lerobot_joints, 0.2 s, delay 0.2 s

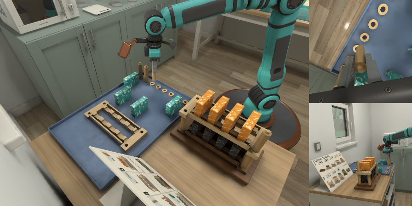R joints 37 9 93 0 77 5, 611 -421 919, 0 -1 -100, 67 74 0, 21. Camera 1153 128 1436, -50 -51 -70, -71 71 -1
{"j1.pos": 37.4, "j2.pos": 9.5, "j3.pos": 92.9, "j4.pos": -0.2, "j5.pos": 77.2, "j6.pos": 4.7, "grip.pos": 19}

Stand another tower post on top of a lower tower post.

{"j1.pos": 30.5, "j2.pos": 4.6, "j3.pos": 92.0, "j4.pos": -0.2, "j5.pos": 83.1, "j6.pos": 11.5, "grip.pos": 0}
